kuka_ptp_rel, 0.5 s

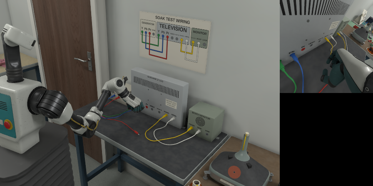R joints 41 -4 85 -37 -101 75, 581 -299 870, 21 7 -98, 12 -99 -4, 10, tips 18 29 106, 17 65 108, 6 44 74, -10 40 66, -22 39 60. Torso joints 272. Base. Camera -699 -936 1703, 81 38 -44, 43 -90 0

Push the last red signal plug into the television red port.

PTP_REL {A1 -5.72, A2 1.29, A3 7.55, A4 -1.84, A5 1.27, A6 -21.71}
GRIP(9.9)
